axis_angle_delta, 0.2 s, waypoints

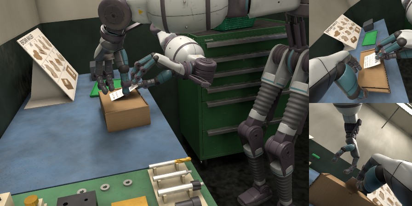R 733 64 956, 88 -18 -44, 43 -8 90, 0, tips 22 46 153, 30 66 155, 6 66 155. L 829 143 978, -3 10 -99, -30 95 10, 69, tips 22 -13 153, 30 -102 154, 6 -103 155. Base. Camera 1034 920 1243, -36 -85 -38, -91 41 -9

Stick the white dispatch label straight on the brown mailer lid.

right position: -0.1 0.0 0.0; thumb: 0.0 0.2 -0.1; index: -0.1 -0.2 -0.2; middle: 0.0 0.0 0.0
left position: 0.0 -0.1 0.0; rotation: 0.80 0.60 0.08 0.2; gripper: 6.9; thumb: 0.0 0.0 0.0; index: 0.0 0.0 0.0; middle: 0.0 0.0 0.0
base: 0.0 0.0 0.0
